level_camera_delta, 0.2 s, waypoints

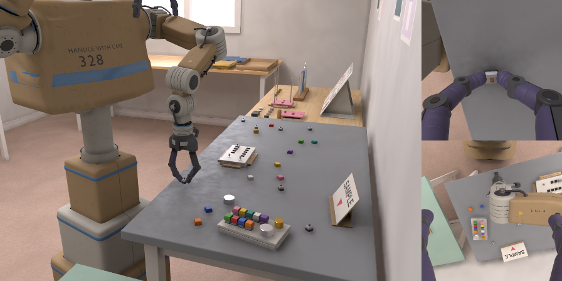R -144 22 1074, 0 100 0, 60 0 80, 126, tips 0 -74 146, 0 74 147. L -84 510 1068, 0 100 0, 91 0 -41, 10, tips 0 14 146, 0 -13 147. Base. Camera 1378, 0 34 94, 100 1 0

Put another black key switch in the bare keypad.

R500500500500500500500 L511469515500500500490t500496499i500506498
